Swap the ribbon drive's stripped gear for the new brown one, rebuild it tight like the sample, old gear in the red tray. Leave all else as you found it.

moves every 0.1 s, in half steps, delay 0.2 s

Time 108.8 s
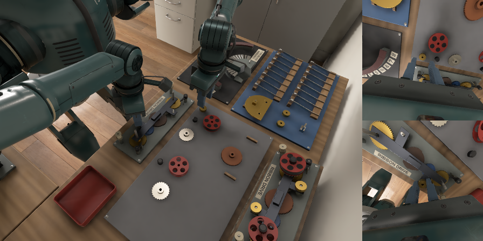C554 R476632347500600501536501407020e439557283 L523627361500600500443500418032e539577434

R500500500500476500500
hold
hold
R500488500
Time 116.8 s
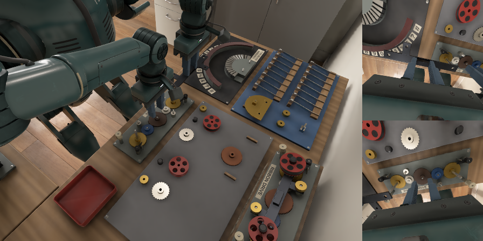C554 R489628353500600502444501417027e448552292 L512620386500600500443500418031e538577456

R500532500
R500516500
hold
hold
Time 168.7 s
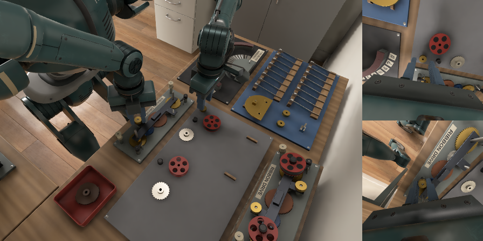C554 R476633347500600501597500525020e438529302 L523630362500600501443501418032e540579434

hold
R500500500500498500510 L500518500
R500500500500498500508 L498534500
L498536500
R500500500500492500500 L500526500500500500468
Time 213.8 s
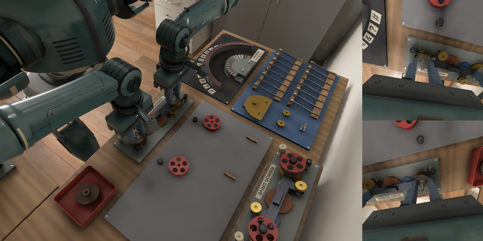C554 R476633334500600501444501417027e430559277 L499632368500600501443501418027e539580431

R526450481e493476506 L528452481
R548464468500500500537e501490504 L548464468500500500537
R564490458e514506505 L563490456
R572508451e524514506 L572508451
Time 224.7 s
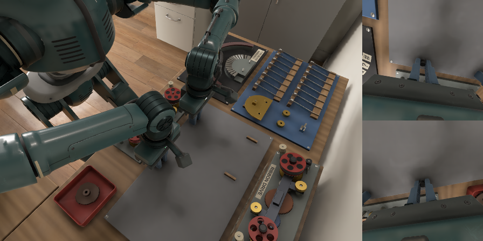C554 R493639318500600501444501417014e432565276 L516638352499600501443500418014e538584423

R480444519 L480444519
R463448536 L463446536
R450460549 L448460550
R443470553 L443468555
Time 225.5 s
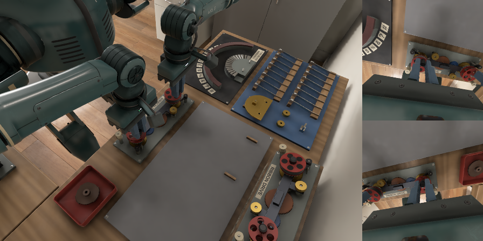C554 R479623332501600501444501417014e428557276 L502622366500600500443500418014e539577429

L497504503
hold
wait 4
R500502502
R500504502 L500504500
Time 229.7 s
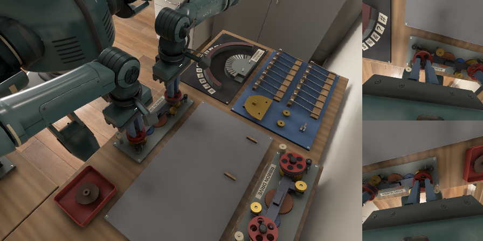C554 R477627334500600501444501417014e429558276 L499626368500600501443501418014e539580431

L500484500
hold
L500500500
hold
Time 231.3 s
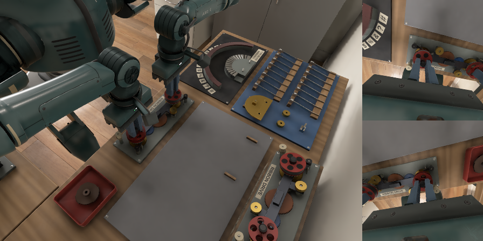C554 R477627334500600501444501417014e429558276 L499625368500600500443500418014e539579431

hold
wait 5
L500504502
L500508502
hold
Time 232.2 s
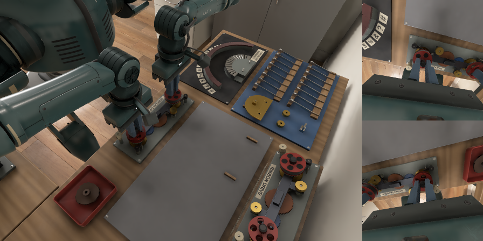C554 R477627334500600501444501417014e429558276 L499625368500600500443500418014e539579431

L500500500500500500500
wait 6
L500504502
L500506502
L500508502502500501500
hold
L500500500500500500500
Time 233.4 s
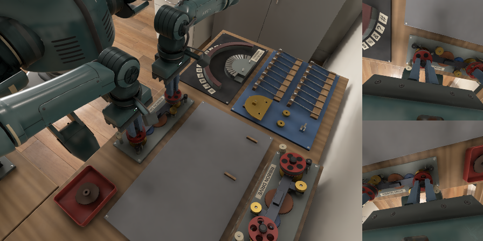C554 R477627334500600501444501417014e429558276 L499625368500600500443500418014e539579431

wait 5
L500502500
L500504502502500500500
L500508502
hold
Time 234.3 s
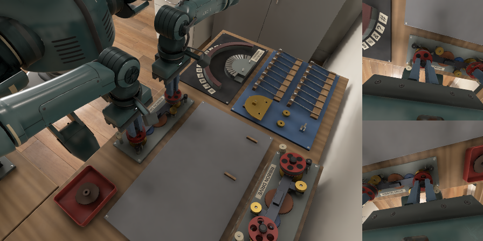C554 R477627334500600501444501417014e429558276 L499625368500600500443500418014e539579431

L500500500500500500500
hold
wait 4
L502496500
L502492500
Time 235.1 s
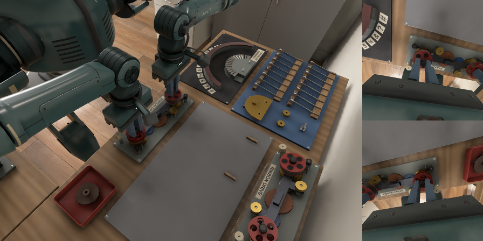C554 R477627334500600501444501417014e429558276 L499625368500600501443500418014e539579431

hold
hold
hold
hold
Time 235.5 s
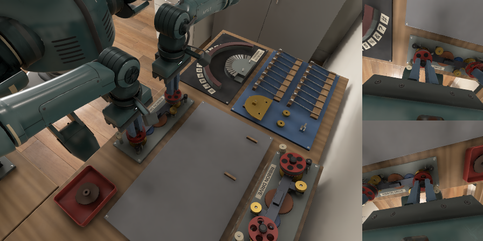C554 R477627334500600501444501417014e429558276 L499624368500600501443500418014e539579431

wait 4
L500502500
L500506500
L500508500
L500508500
L500510500
L500508500
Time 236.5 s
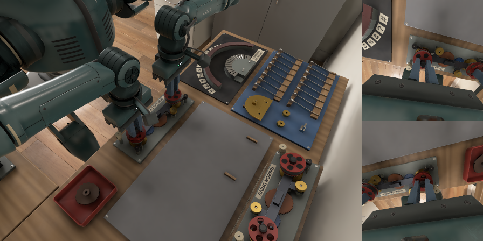C554 R477627334500600501444501417014e429558276 L499625368500600501443500418014e539579431

hold
L500502500
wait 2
R500500500500500500512 L500502500500500500510
L500502500500500500508
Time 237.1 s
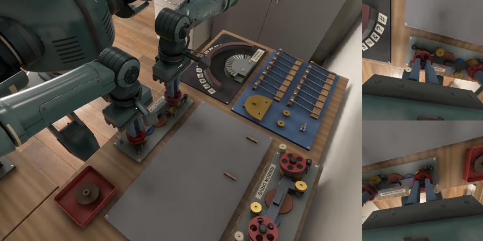C554 R477627334500600501444501417014e429558276 L499626368500600500443500418014e539580431

hold
hold
R500490500 L500490500
R500472500 L500474500
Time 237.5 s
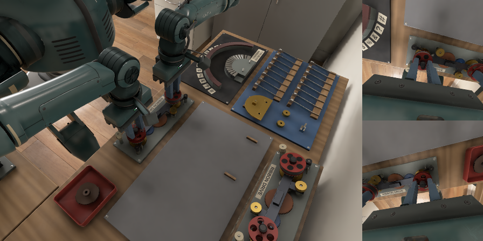C554 R477627334500600501444501417026e429558276 L499626368500600501443500418022e539580431

R490454494 L502472500
R474444488
R458444479
R449450476
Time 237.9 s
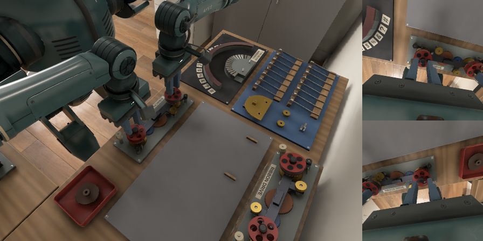C554 R474618333500600501444501417026e424555276 L500622368500600500443500418022e539578431

R451460475
R462472480
R477482489 L500500500
hold
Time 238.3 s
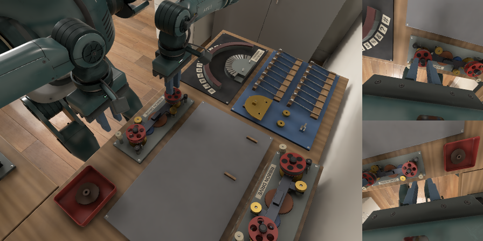C554 R465610328501600501444501417026e414554273 L500622368500600500443500418022e539578431

hold
L500500500500500500478
hold
hold
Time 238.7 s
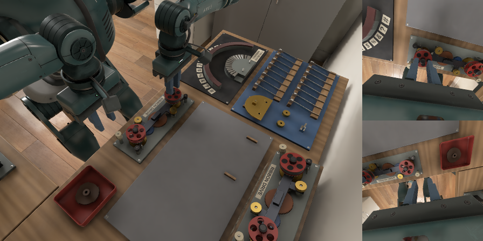C554 R463608327500600501444501417026e410553272 L500622368500600501443500418021e539578431

hold
hold
L500506500
L500514500
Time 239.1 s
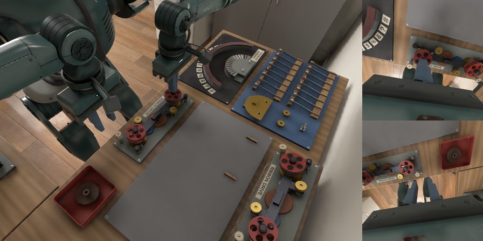C554 R463608327500600501444501417026e410553272 L500622368500600500443500418000e539578431

L500518500
R500500498 L500522500
L500530500
L500536500
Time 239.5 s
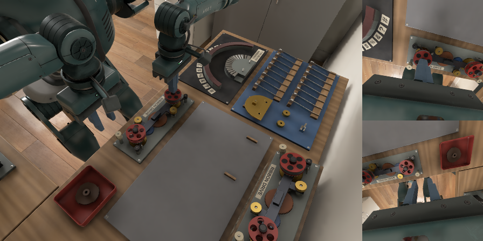C554 R463608327500600501444501417026e410553272 L500623368500600500443500418000e539579431

hold
hold
hold
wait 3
R505500497e499494502
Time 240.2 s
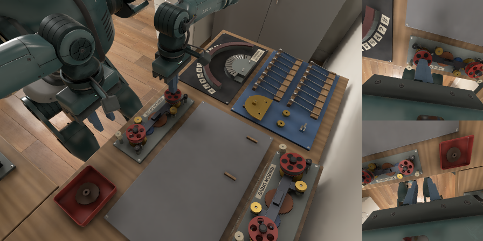C554 R463608327500600501444501417026e410554272 L500623368501600500443500418000e539579431

Re496492501
hold
hold
hold
L500524500
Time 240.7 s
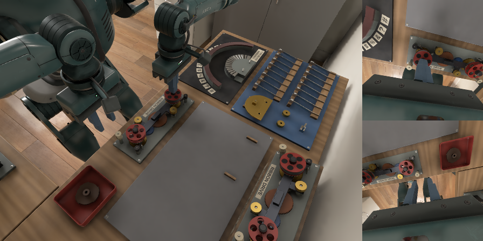C554 R463608327500600501444501417026e410553272 L500623368501600500443500418000e539579431

L498514500
L498504500
L500498500
L500496498
L500496500500500500524
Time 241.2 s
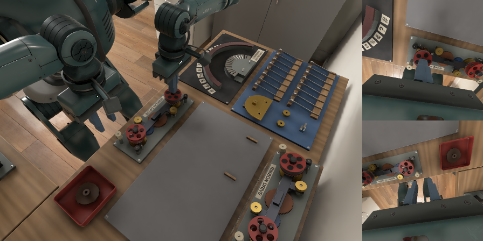C554 R463608327500600501444501417026e410553272 L500623368500600501443501418000e539579431

hold
L500500500
hold
hold
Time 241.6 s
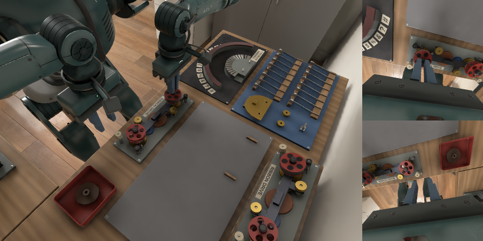C554 R463608327500600501444501417026e410553272 L500623368500600501443501418013e539579431

hold
L500504500
L500514500
L500522500
L500516500
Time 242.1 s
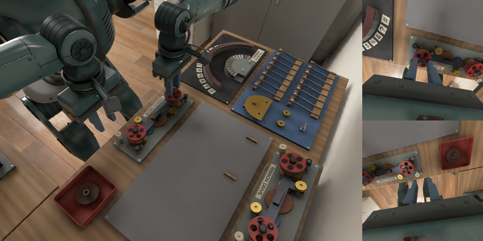C554 R463608327500600501444501417026e410553272 L500623368500600501443501418024e539579431

L500506500
R500500500
L500500500500500500476
hold
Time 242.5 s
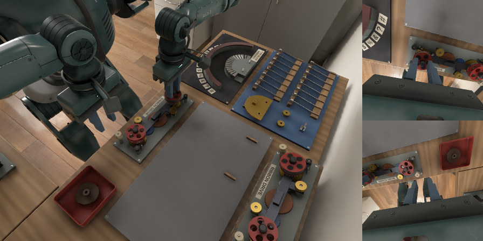C554 R463608327500600501444501417026e410553272 L500626368500600501443501418024e539580431

L500500500
hold
hold
hold
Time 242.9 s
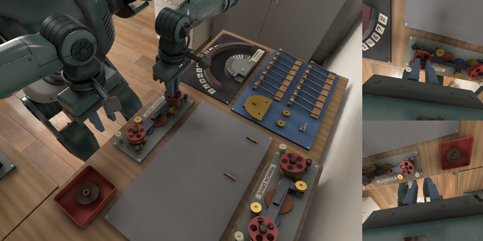C554 R463608327500600501444501417026e410553273 L500626368500600501443501418014e539580431

hold
L500498500
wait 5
L500498500500500500512
hold
hold
hold
L500486502
L500458502
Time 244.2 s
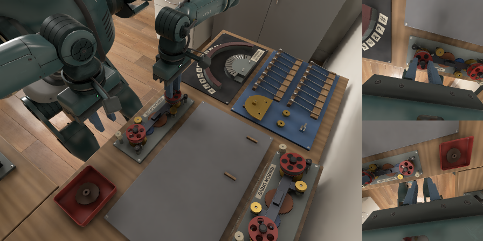C554 R463608327500600501444501417026e410553272 L500625368500600501443500418026e539580431

L501438520
L502432551
L502438565
L502452559e496464559
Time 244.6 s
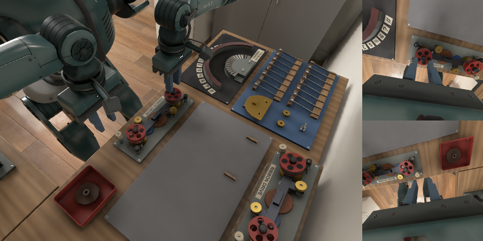C554 R463608327500600501444501417026e410553272 L500616371500600501443500418026e539575435

L501470539e496472542
L500488516e498488519
Le499494502
hold
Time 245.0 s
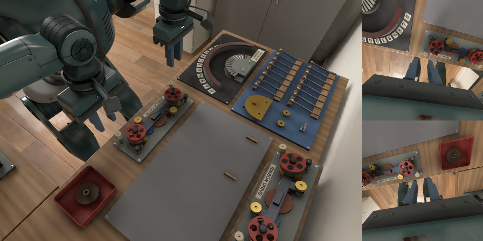C554 R463608327500600501444501417026e410553272 L500607382500600500443500418026e539569444

hold
hold
hold
hold
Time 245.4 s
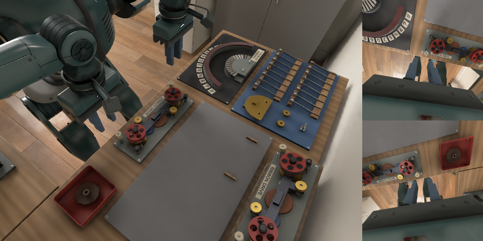C554 R463608327500600501444501417026e410553272 L500607382500600501443501418026e539569444

hold
hold
hold
hold
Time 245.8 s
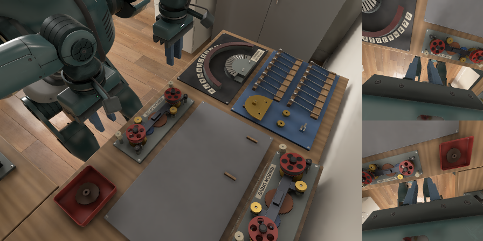C554 R463608327500600501444501417026e410553273 L500607382500600501443501418026e539569444

hold
hold
hold
hold
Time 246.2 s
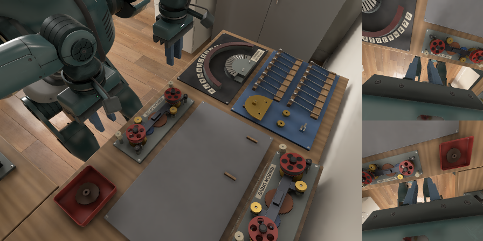C554 R463608327500600501444501417026e410553273 L500607382500600501443501418026e539569444

done
